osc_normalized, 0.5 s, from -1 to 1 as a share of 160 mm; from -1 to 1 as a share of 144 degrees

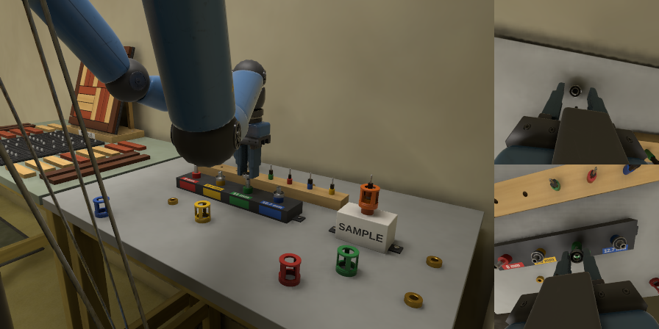R 463 -25 935, 0 0 -100, 0 -100 0, 26. L 690 168 891, 34 1 -94, 0 -100 0, 46. Base. Camera -171 -516 1203, 75 59 -30, 61 -79 0

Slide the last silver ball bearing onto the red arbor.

[-0.001, 0.001, -0.050, 0.000, 0.000, -0.067, 1.00, 0.008, 0.003, -0.124, 0.000, 0.000, 0.000, 0.02, 0.000, 0.000, 0.000]
